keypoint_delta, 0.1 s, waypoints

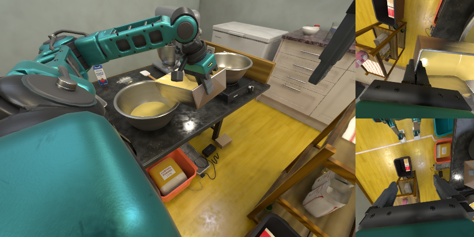R 215 85 136, 0 100 0, -62 0 79, 94. L 99 265 428, 40 90 13, -62 16 77, 8. Camera 545, 0 68 73, 100 0 0

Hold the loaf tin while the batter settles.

R499500499 L526518489466505514456515527
